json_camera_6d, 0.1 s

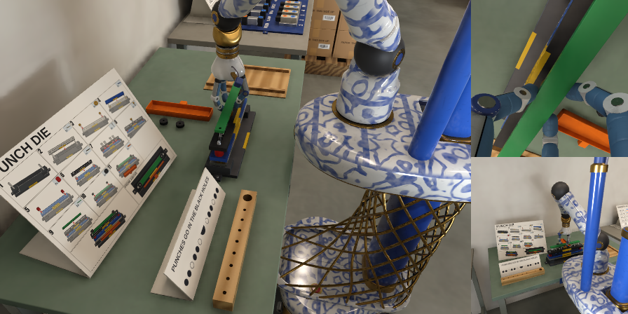R -20 -157 1034, 0 74 67, -98 -13 15, 33, tips 0 -22 148, 22 14 147, -22 14 147. Base. Camera 1530, 0 -75 -66
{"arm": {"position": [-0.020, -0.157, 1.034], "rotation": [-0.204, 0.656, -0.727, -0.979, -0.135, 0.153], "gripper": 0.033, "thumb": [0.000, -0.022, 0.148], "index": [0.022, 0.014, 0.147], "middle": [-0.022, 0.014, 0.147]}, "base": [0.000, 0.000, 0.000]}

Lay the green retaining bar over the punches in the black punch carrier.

{"arm": {"position": [-0.020, -0.157, 1.036], "rotation": [-0.203, 0.653, -0.730, -0.979, -0.131, 0.156], "gripper": 0.019, "thumb": [0.000, 0.003, 0.136], "index": [0.013, -0.004, 0.140], "middle": [-0.013, -0.004, 0.140]}, "base": [0.000, 0.000, 0.000]}
